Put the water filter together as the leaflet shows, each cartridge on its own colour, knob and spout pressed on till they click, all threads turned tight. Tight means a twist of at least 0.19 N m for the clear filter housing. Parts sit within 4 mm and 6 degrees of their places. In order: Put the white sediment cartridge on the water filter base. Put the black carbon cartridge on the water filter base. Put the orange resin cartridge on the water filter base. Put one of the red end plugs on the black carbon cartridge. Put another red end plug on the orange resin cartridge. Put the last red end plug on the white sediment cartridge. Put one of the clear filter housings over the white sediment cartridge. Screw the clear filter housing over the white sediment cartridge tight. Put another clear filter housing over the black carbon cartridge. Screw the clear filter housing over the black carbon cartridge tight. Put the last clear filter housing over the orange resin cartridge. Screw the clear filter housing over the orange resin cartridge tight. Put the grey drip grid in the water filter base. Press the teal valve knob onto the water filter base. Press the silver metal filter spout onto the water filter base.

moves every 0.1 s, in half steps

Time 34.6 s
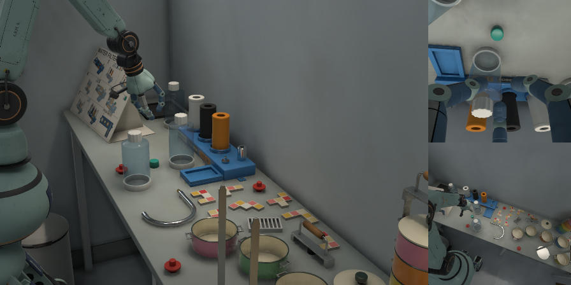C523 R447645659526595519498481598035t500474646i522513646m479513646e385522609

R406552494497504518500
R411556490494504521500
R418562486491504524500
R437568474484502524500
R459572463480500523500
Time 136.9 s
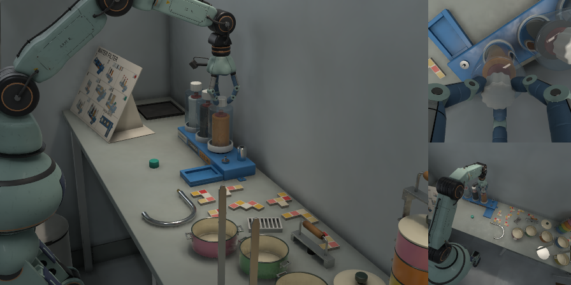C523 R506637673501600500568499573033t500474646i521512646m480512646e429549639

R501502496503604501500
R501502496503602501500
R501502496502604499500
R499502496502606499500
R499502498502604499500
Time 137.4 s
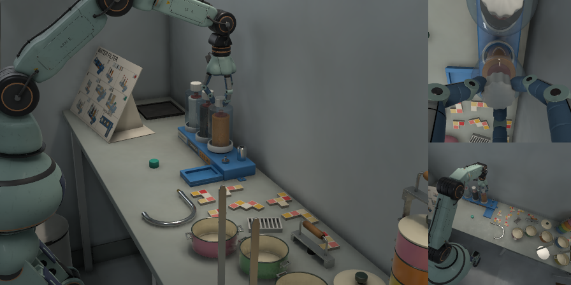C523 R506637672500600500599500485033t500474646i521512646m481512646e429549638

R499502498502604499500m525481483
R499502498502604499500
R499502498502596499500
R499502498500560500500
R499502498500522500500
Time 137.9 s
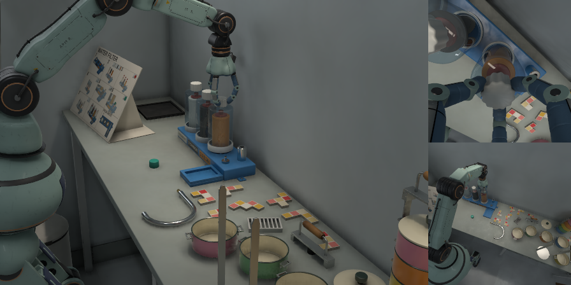C523 R505637672500600501557500418033t500473646i521512646m480511646e429549638

hold
hold
R500504500t500511496i486492494m513490493
R500504500499496498500t500501500i499500500m501500500
R500504500500490500500t500498500i502501500m498501500
R500504500500480500500t500496500i503502500m497502500
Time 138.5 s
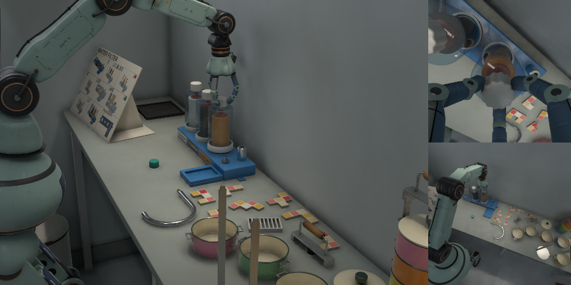C523 R505637672500600501556500417037t500471646i522513647m479512646e429549638

R500504500498446501500i503501500m497502500
R498500501497414499500
R498498501497400499500t500501500i503502500m496502500
R500498500498396501500t500501500
R500498500498396501500m497502500
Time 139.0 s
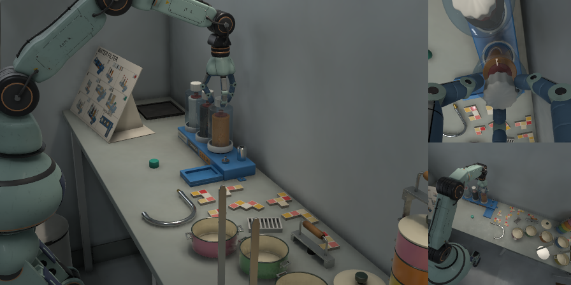C523 R505637672500600500598500478045t500469646i526515647m474515646e428549638

R500500500498398501500
R500500500498396501500
R501500502498396501500
R501498502500396500500t500499500
R500498500499396498500
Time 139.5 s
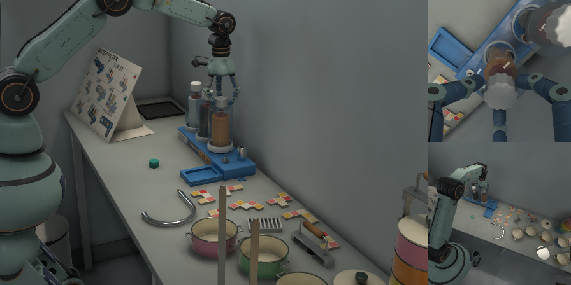C523 R505637672500600501573500568046t500469646i527515647m473516646e429549638

R500498500497396499500
R500500500498398501500
R500500500498396501500
R500500500497398499500
R500498500497398499500
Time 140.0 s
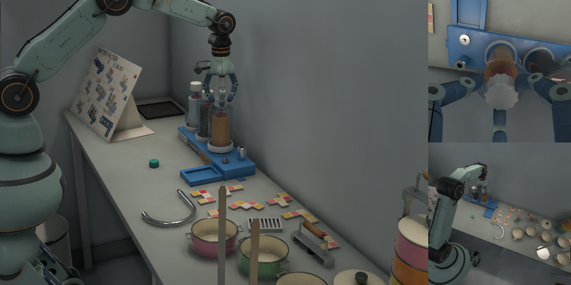C523 R505637672501600500484500599047t500468646i527515647m473516646e428549638

R500498500498396501500
R500500500498398501500
R500500500497396499500
R501498502497396499500
R499498503498396501500t500504500i495497500m504498500
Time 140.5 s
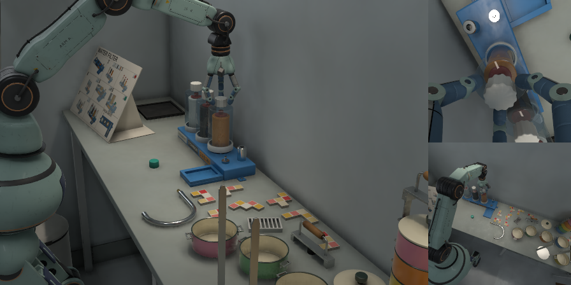C523 R505636672501600500414500551047t500468646i527515647m473516646e428549638

R500500500498396501500
R500500500500404500500t500504500i495497500m504498500
R500500500501440502500t500504501i495497500m504497500
R500500500499478503500t500504501i499500500m500499500
Rt500501500i498498499m502499500
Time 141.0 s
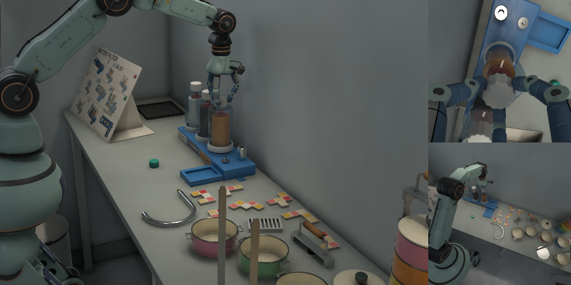C523 R505636672499600500403499477037t500474647i521513647m476513647e429549638

R500500500500508500500t500508496i488492494m512494495
R500500500500544500500t500516493i478486488m522488489
R500500500500582500500t500521490i473483483m527485484
R502500499500602500500
R502500499500606500500
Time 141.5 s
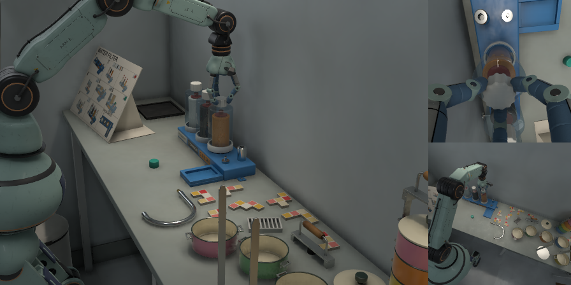C523 R505636672499600500404499528033t500475646i521512646m479514646e429550639

R502500499500606500500t500519491m525484485
R501500497500602500500
R501500497500604500500
R501500497500606500500
R501500497500604500500
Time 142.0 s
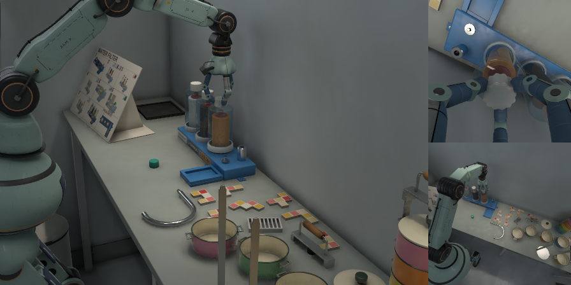C523 R505636673498600500471500596033t500476646i521512646m479514646e429550639

R501500497500604500500
R501500497500604500500
R501500497499606498500
R501500497499606498500
R501500497500604500500i473486484m524483485
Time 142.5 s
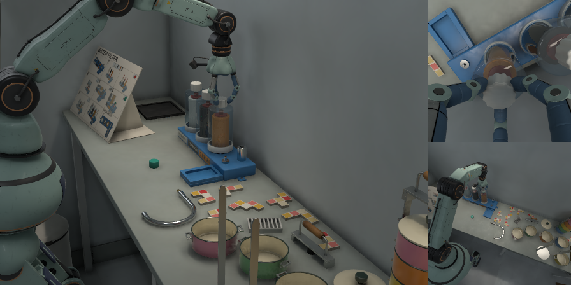C523 R505637673499600500563501577033t500475646i521512646m479514646e429550639

R501500497500606500500
R501500496500606500500
R501500496500606500500
R501500496500604500500
R499500496500602500500
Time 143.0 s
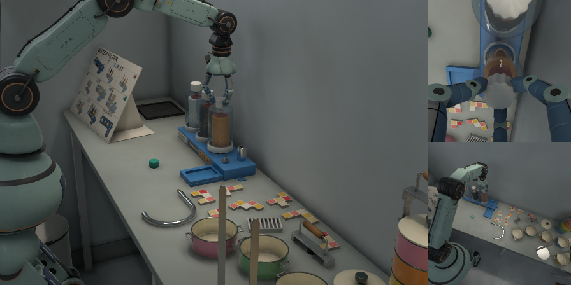C523 R505637673499600500599502489033t500475646i521512646m479513646e429550639

R499500496500604500500
R499500498500604500500
R499500498500600500500
R499500498498560501500
hold
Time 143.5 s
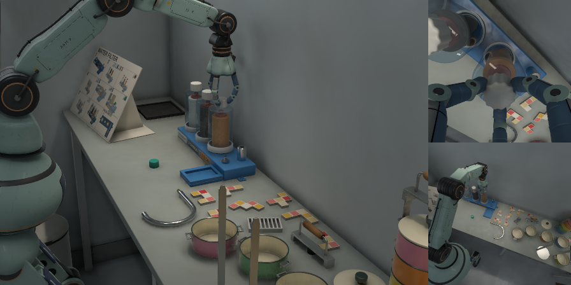C523 R505637673499600500558501418033t500475646i520512646m479513646e429550639

hold
R499498498500500500500
Rt500515493i479489489m518487490
Rt500505498i492496497m507496497
R499498498500496500500t500499500i501501500m499501500
R497500499500490500500t500497500i503502500m497502500
R497500499500480500500t500496500i504502500m496502500
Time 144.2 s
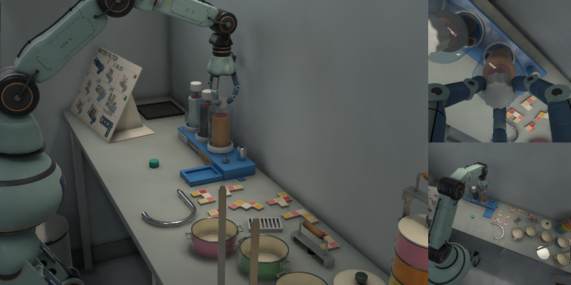C523 R505637672499600500559501420038t500472646i523513647m477514646e429550639

R499500498500448500500m497502500
R500500500500416500500t500499500
R501500502500400500500i502502500
R501500502500398500500t500499500m499500500
R500500500500398500500m499500500
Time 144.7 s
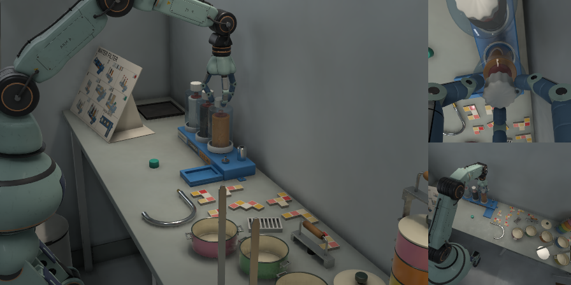C523 R505637672499600500598501481045t500470646i526515647m474515646e429550638

R500500500500398500500i501500500
R500500500500398500500
R500500500500398500500
R500500500500400500500
R500500500500398500500
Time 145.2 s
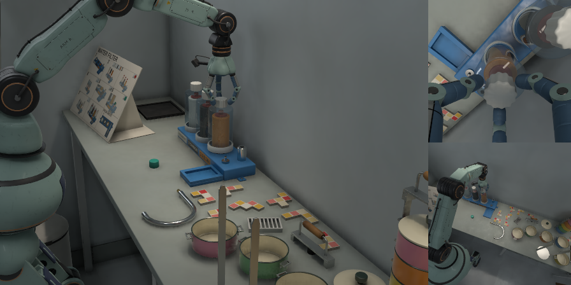C523 R505637672499600500572500570046t500469646i527515647m473515646e429550638

R500500500498396501500
R500500500498398501500
R500500500500396500500
R500500500500396500500
R500500500500396500500
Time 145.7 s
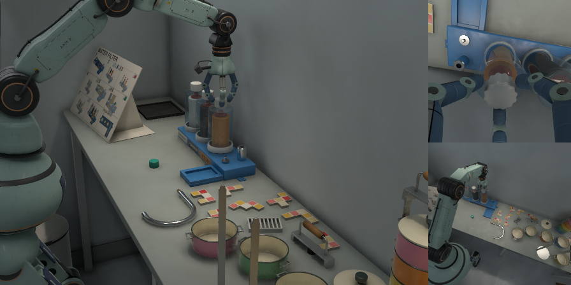C523 R505637672499600500483500598046t500469646i527515647m473515646e429550639

R500500500500398500500
R500500500500398500500
R500500500500396500500
R500500500500396500500
R500500500500400500500t500504500i495498500m504498500
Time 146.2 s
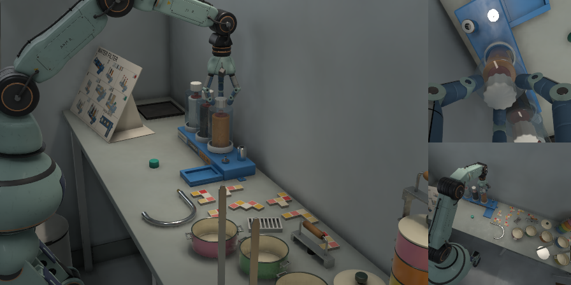C523 R505637672499600500409499541046t500469646i527515647m473515646e429550639

R500500500500398500500
R500500500500404500500t500504500i495497500
R500500500500442500500t500504500i495497500m500501500
R500500500500478500500t500504501i495497500m499501500
Rt500502499i495497498m505497498
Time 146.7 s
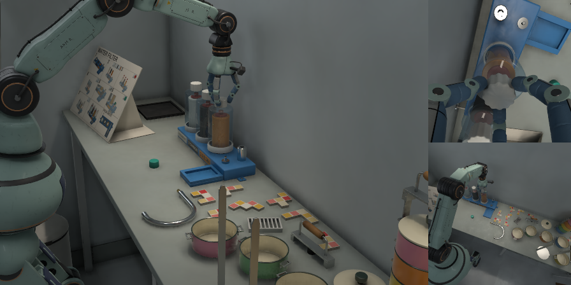C523 R505637672499600500403499477038t500474647i521513647m475514647e429550639

R500500500500508500500t500510495i486490492m516491493
R500502500500544500500t500517492i478486487m523487489
R500500500500582500500t500515493i481488489m519489491
R500500500500602500500t500513494i481490490m517489492
R500500500500604500500t500514494i480490489m517488491
